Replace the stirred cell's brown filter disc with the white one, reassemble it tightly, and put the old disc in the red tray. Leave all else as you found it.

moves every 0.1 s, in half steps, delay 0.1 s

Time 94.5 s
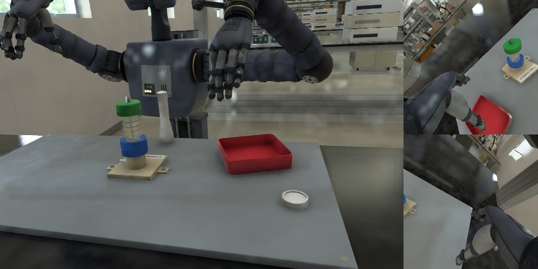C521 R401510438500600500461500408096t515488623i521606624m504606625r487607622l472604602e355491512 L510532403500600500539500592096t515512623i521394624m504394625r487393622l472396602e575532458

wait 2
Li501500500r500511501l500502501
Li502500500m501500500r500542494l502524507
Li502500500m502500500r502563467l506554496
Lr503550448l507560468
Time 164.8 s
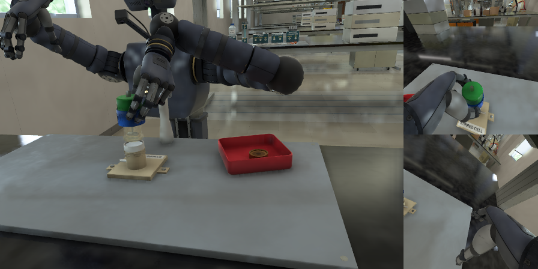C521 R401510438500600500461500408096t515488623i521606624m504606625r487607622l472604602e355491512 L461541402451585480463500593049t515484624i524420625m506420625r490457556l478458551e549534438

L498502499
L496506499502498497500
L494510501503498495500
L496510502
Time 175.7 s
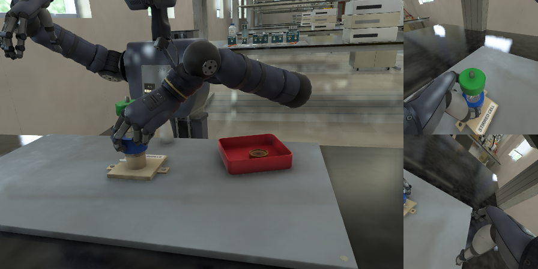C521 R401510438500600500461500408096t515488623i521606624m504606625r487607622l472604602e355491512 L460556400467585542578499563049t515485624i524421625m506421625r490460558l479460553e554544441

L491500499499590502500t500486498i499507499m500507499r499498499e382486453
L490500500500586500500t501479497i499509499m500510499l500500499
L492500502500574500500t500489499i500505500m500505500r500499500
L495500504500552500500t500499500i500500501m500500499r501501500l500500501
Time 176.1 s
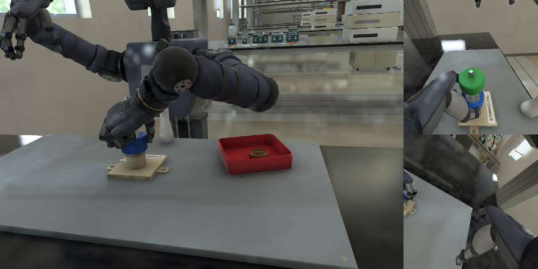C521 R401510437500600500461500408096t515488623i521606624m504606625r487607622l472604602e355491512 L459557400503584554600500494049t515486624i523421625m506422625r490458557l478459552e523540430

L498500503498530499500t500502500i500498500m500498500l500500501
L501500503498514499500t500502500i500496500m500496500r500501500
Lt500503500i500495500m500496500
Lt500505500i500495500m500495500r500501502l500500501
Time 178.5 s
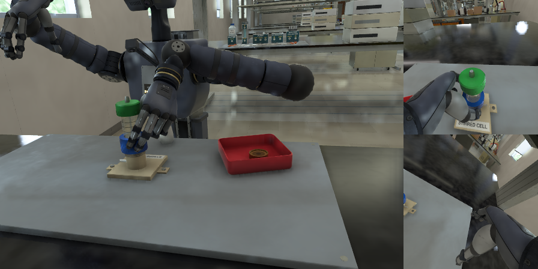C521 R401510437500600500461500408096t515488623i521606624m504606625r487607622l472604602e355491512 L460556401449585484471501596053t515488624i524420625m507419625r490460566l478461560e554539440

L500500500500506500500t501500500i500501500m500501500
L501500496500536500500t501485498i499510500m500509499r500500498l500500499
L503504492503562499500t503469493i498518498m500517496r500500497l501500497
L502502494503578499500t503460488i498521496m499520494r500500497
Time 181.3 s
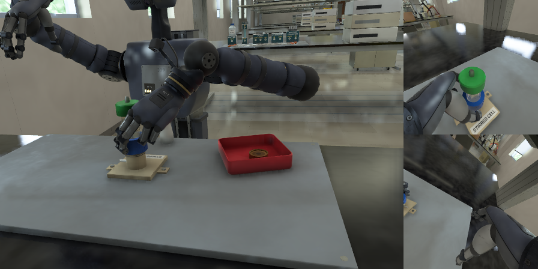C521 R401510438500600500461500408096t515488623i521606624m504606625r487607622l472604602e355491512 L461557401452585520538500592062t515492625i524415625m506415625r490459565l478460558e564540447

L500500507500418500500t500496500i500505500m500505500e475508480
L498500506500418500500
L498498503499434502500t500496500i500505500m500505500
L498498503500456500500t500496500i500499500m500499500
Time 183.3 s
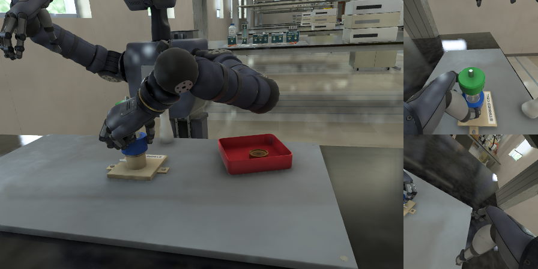C521 R401510437500600500461500408096t515488623i521606624m504606625r487607622l472604602e355491512 L459557400502585553600500495050t515486625i524421626m506421625r491459557l479459551e524541430

L499498502498530499500t500501500i500498500m500498500
Lt500502500i500497500m500497500
Lt500503500i499496500m500496500
Lt500505500i500496500m500495500r500501502l501500502
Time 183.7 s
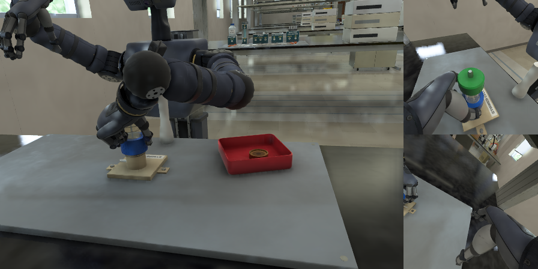C521 R401510438500600500461500408096t515488623i521606624m504606625r487607622l472604602e355491512 L460557401513585552597500476055t515488625i524418625m507418625r491459558l478460552e518539429

Li500497500m500497500r500502503l501501502
Lt500502500r500502503l500501505
Lr500500502e504494501
L500500500500490500500r500500502l500500503
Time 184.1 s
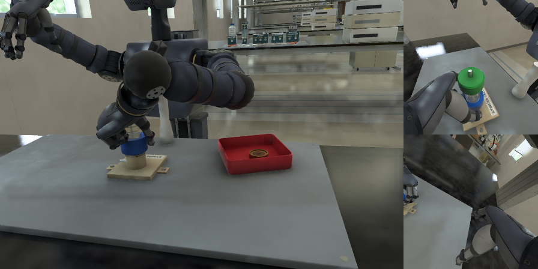C521 R401510437500600500461500408096t515488623i521606624m504606625r487607622l472604602e355491512 L460557400513585551597500476062t515492625i524415625m507415625r491461561l479461555e518539429

L503500499500476500500r500500502l501500502
L507502500500454500500r500500502
L510500500500432500500r500500502l500500502
L511498502500418500500l500500501e623520536
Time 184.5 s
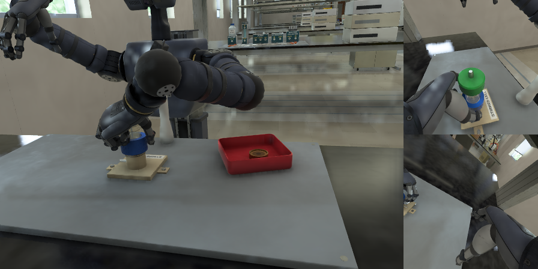C521 R400510437500600500461500408096t515488623i521606624m504606625r487607622l472604602e355491512 L460557400500585553600499502062t515492625i524415625m507415625r491461564l479461559e533543432

L509498504499414502500r499500502e622506545
L508500506499412502500r499499501e612502552
L507500507500412500500e591496550
L504500508500414500500r500499501e572486544
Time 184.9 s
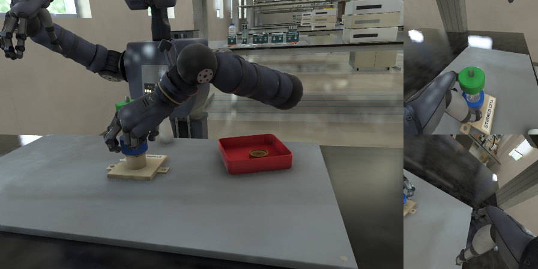C521 R401510438500600500461500408096t515488623i521606624m504606625r487607622l472604602e355491512 L461557400468585541579500562062t515492625i524415625m507415625r490460565l479461560e557543442

L503500509500414500500e554478534
L502500508502416501500e528482519
L502500508502420501500i500501500m500501500
L500498507500420500500t500496500i500505500m500505500
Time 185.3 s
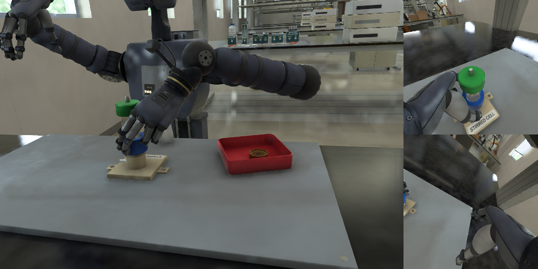C521 R401510438500600500461500408096t515488623i521606624m504606625r487607622l472604602e355491512 L461557401450585515527499596062t515492625i524415625m507415625r490460566l479461560e564540447

L498498506497420501500
L497498505499434502500t500496500i500505500m500505500
L498500503500454500500t500496500i499500500m500505500
L499500502501482498500t500496500i500499500m499500500
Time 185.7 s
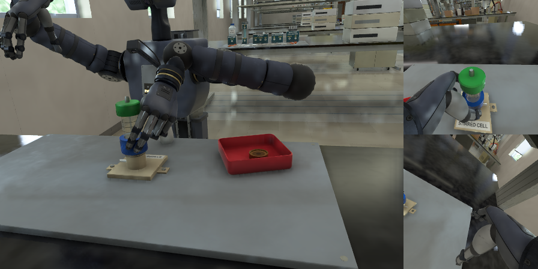C521 R400510437500600500461500408096t515488623i521606624m504606625r487607622l472604602e355491512 L460557401448585487475500597054t515488625i524419626m507419625r490460566l479461560e556539441

L502500501501508498500t500496500i500499500m500499500
L502500497500536500500t500492499i500506500m500506499r500500499
L502502494501562498500t501477496i499514499m500514497r500500497l500500498
L503502492503576499500t502464489i498520496m499520494l501500497
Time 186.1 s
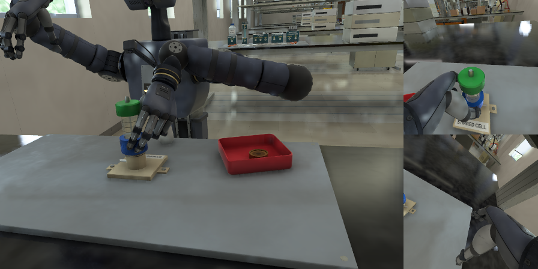C521 R401510438500600500461500408096t515488623i521606624m504606625r487607622l472604602e355491512 L460557401448585494489500599050t516485625i524420626m506420625r490460566l479461560e560540444

L501500491502582501500t502466491i498517497r500500497e525498520
L498500492501584503500t501471493i498516497m499517496r500500497l501499497
L498500492499584502500t500475494i499513498m500514497r500500497
L497500491499584502500t499483497i500509499m501511499r500500497l500500498
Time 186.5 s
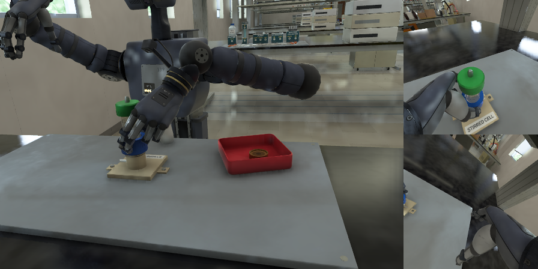C521 R401510438500600500461500408096t515488623i521606624m504606625r487607622l472604602e355491512 L460557401454585525547499588048t516484625i523421625m506421625r490460562l479461556e562541445

L496500492502586501500t498487498i500507499m501508499r500500497l500500498
L495500494502588501500t498490498i499505499m500507499l500500498
L492500494500588500500t498492499i499504500m500506499r500499497l500499498
L492498497500586500500
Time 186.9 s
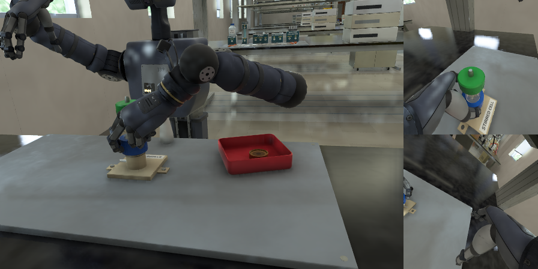C521 R401510438500600500461500408096t515488623i521606624m504606625r487607622l472604602e355491512 L460558400478585548591499542049t516485624i524421625m507421625r490460559l479460553e544544436

L493498500500582500500t498487498i499506499m500508498l500499499
L493498500500570500500t499492499i500504499m500505499
L496498499500550500500t500499500i500501500m500501500r500500501l500500501
Lt500501500i500498500m500498500l500501501
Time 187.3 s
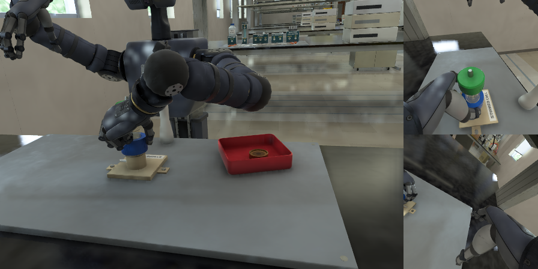C521 R401510437500600500461500408096t515488623i521606624m504606625r487607622l472604602e355491512 L459557400507585553599500487050t515486624i524421625m507421625r490459557l478459552e522540430

L503498499500496500500t500502500i500497500m500497500
L506500499500470500500t500503500i500496500m500496500e555504508
L507502500498444499500t500505500i500495500m500495500r500501502l501500501
L509500501498426499500t500504500r500502503l501501502
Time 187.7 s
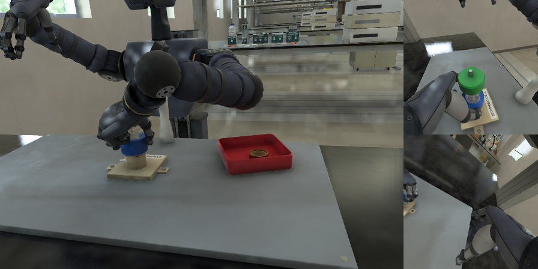C521 R400510437500600500461500408096t515488623i521606624m504606625r487607622l472604602e355491512 L459557400505585553600500491055t516489624i524418625m507418625r490459558l478460553e526540430

L509498504499416502500t500502500r500502503l501502503
L508498506501414503500r500499504l500501505
L508500506502414501500r500499504l500499503
L507500507500414500500l500499503
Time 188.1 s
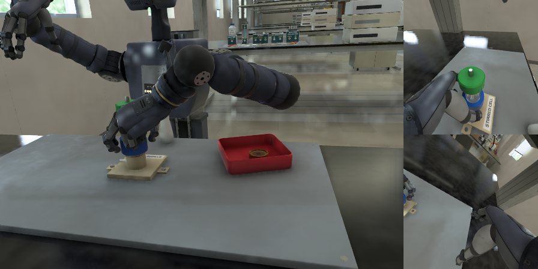C521 R401510438500600500461500408096t515488623i521606624m504606625r487607622l472604602e355491512 L460557400471585544583500556063t515492624i524415625m507415625r491460563l479462557e555543441

L504500508500416500500r500500502
L503498509500416500500
L500500510500418500500
L499500509500418500500t500495500i500505500m500505500
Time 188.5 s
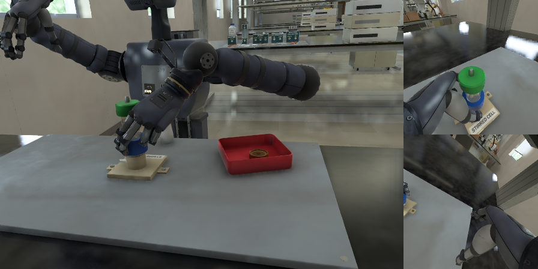C521 R401510438500600500461500408096t515488623i521606624m504606625r487607622l472604602e355491512 L461558401451585518534500594063t515492624i524415625m507415625r491460565l479461559e564540447

L498500506499420502500e473490479
L499498504499428502500i500505500m500505500
L499498504500446500500t499496500i500499500m500499500
L499498502500470500500t499496500m500499500
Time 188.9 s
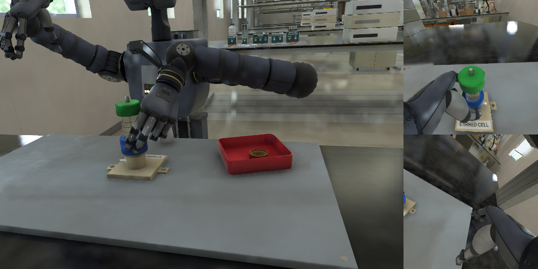C521 R401510437500600500461500408096t515488623i521606624m504606625r487607622l472604602e355491512 L460557402448585489480501598054t516488625i524419625m507419626r491460565l479461559e557538442

L500500500501498498500t500499500i499501500m500501500
L502502497501524498500t501483497i499511499m500511498r499500499l500500499
L502502494503550499500t503466491i498519497m499518495r500500497l500500497
L502502494503570499500t503458487i498521496m499520494r500500497l501500497
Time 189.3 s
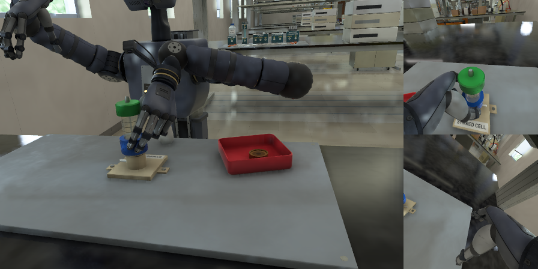C521 R401510438500600500461500408096t515488623i521606624m504606625r487607622l472604602e355491512 L460557401449585489480501598051t515486624i524420625m506420625r490460565l479461559e558538443

L500502493500580500500t502464490i498518497m499517495r500500497e532500524
L498502492500582500500t502468492i499518497m500517496r500500497l501499498
L497502491502582501500t501474494i499515498m500514497l500499498
L496500492501584503500t500481496i499511499m500510498r500500497l500500498
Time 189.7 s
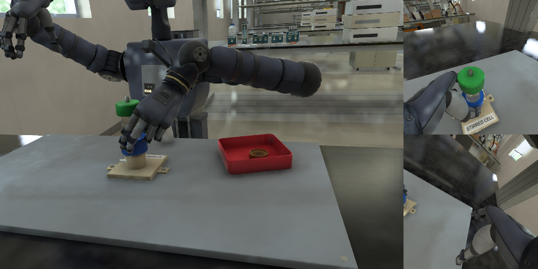C521 R401510438500600500461500408096t515488623i521606624m504606625r487607622l472604602e355491512 L461557401453586522542499591048t516484624i524421625m506421625r490460561l479460555e563540446

L493500493501584503500t499487498i499508499m500507499l500500498
L493500493500586500500t499490499i500506500m501506500r500499497l500499498
L492500494500588500500t499491499i500505500m501505500l500499498
L491500499500586500500t499488499i500506500
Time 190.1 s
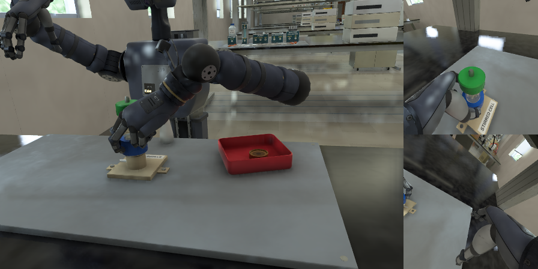C521 R401510438500600500461500408096t515488623i521606624m504606625r487607622l472604602e355491512 L460557400475585547588499548050t515486624i524421625m506421625r490460558l479459553e547543437

L491500499500582500500t499485498i499507499m500507499r499499499l500499499
L493500500500576500500t500487498i499506499m500506499
L493500503498556499500t500496500i500502500m500502500r500499500e414472480
L496500502498534499500t500501500i500499500m500499500r501501501l500501501
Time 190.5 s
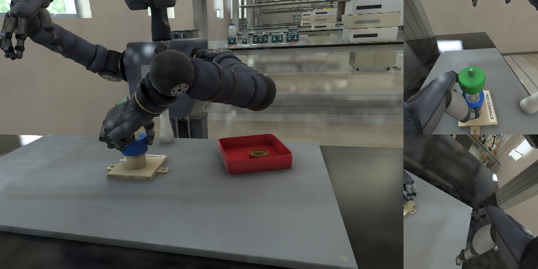C521 R401510437500600500461500408096t515488623i521606624m504606625r487607622l472604602e355491512 L459558400504584553600500492050t515486624i524421625m507421625r490459557l478458551e524539430

L501500503498516499500t500502500i500497500m500497500
L502500501t500503500i500496500m500496500
Lt500504500i500495500m500495500
L501500498500500500500i500496500r500501502l500500502
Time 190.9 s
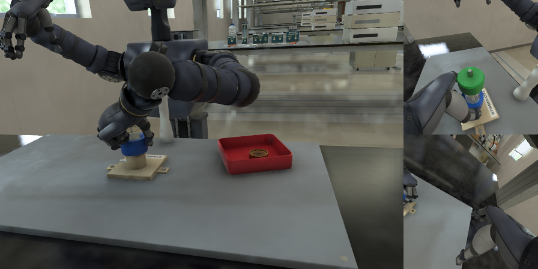C521 R401510438500600500461500408096t515488623i521606624m504606625r487607622l472604602e355491512 L459557401510585552598500481055t515489625i524419625m507418625r491460558l478459552e521538430

Lr499499505
L500500500r499500505l501501505
L500500500500498500500r500501503
L502500501500488500500r500501503l500500503
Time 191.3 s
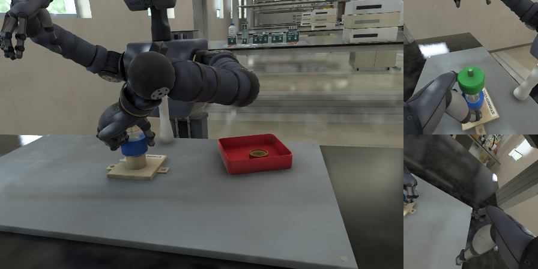C521 R401510438500600500461500408096t515488623i521606624m504606625r487607622l472604602e355491512 L459557400510585552598500481062t515492625i524415625m507415625r490460562l478460556e521538430

L503500499500476500500t500499500l500500502
L506500499500454500500
L509500501500434500500r500499501
L511500502500422500500r500499501l500501501
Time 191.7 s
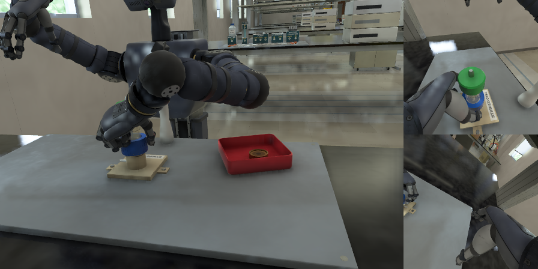C521 R400510437500600500461500408096t515488623i521606624m504606625r487607622l472604602e355491512 L459558400501585553600499500062t515492625i524415625m507415625r490461565l478460559e530540431

L509498504499416502500
L508498506499414502500r500500501e604490549
L506500509500416500500
L504498508500418500500
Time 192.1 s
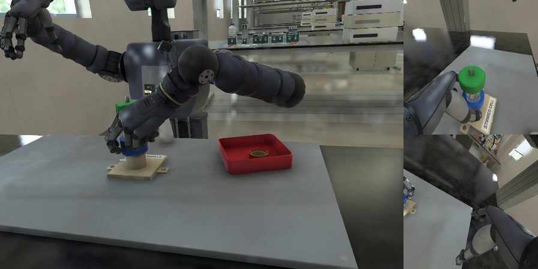C521 R401510437500600500461500408096t515488623i521606624m504606625r487607622l472604602e355491512 L461558400467585541577499564062t515492625i524415625m507415625r490460566l478461560e558541443

L502500508500420500500
L502500508500422500500
L500500510500420500500t500499500i500502500m500502500
L500500507499420502500t500496500i500505500m500505500
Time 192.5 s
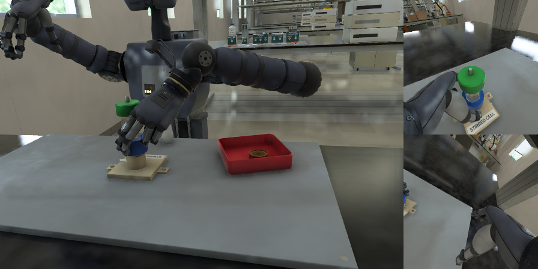C521 R401510438500600500461500408096t515488623i521606624m504606625r487607622l472604602e355491512 L461558401450586515528500596062t515492625i524415625m507415625r490460566l478461560e564538447

L498500506499424502500m500505500
L498498503499438502500t500496500i500505500m500505500
L498498503500458500500t500496500i499500500m500501500
L501500503501486498500t500496500i500499500
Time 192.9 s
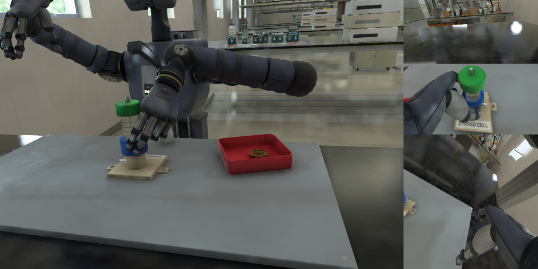C521 R400510437500600500461500408096t515488623i521606624m504606625r487607622l472604602e355491512 L460558401448585487478501597053t515488625i524420625m507419626r490460566l478461560e557537442

L500500500501510498500t500498500i500502500m500502500
L502502497503536499500t501484498i499511499m500511498r500500498l501499498
L502502494503560499500t502469492i499518497m499518495r500500497e545500530
L500502493500574500500t503464489i498520496m499520494r500500497l501499497
